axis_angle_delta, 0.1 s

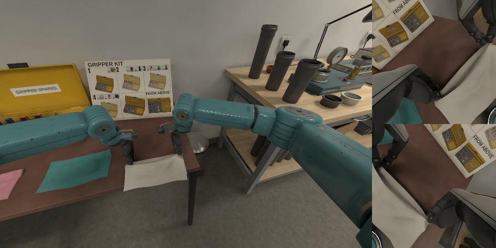R 527 -81 32, -40 -1 -92, 91 11 -40, 0, tips 13 42 124, 22 50 125, 5 52 125. L 525 106 34, -39 -1 -92, -91 10 39, 0, tips 15 -40 125, 22 -51 126, 5 -48 124. Base. Head -14 41. Camera 171 -21 497, 73 -19 -66, -25 -97 0

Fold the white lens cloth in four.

right position: 2.3 0.0 -0.2; rotation: 0.34 0.94 0.01 0.4; thumb: 0.6 3.4 -1.9; index: -0.4 -2.5 -1.3; middle: 0.0 -1.2 -0.7
left position: 2.3 0.0 -0.2; rotation: 0.52 0.86 0.00 0.2; thumb: 0.5 -3.8 -2.1; index: -0.3 2.6 -1.3; middle: 0.0 0.9 -0.5
head: -0.1 0.0
